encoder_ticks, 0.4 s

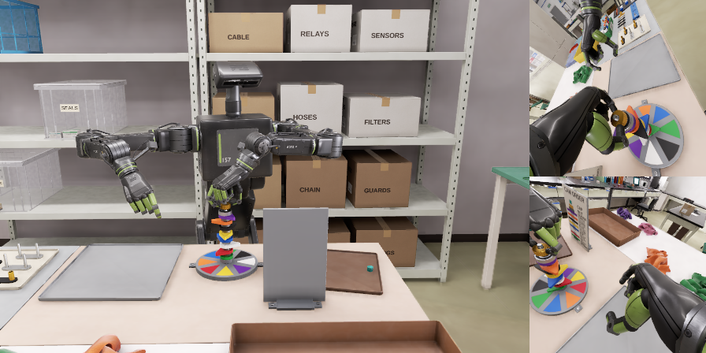R joints 95 84 -89 110 101 -53 21, 453 -321 201, -6 37 -93, 98 17 0, 40, tips 15 9 115, 15 85 116, 6 44 74, -10 40 66, -21 39 60. L joints 92 12 -83 86 97 -60 -10, 455 -114 200, -1 0 -100, -14 99 0, 16, tips 17 -25 107, 17 -67 108, 6 -45 63, -10 -43 56, -22 -42 51. Torso joints 391. Base. Camera 1701 -311 642, -93 24 -26, 25 97 0
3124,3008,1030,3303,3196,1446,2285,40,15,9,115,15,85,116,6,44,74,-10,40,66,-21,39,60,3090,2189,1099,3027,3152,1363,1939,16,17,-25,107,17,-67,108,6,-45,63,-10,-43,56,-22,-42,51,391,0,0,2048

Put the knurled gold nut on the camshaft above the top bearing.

3124,3008,1030,3304,3195,1447,2286,40,15,9,115,14,84,117,6,44,74,-10,40,65,-21,39,60,3048,2038,1186,2709,3360,1063,1286,1,17,-28,105,18,-62,106,6,-45,63,-10,-43,56,-21,-41,51,391,0,0,2048
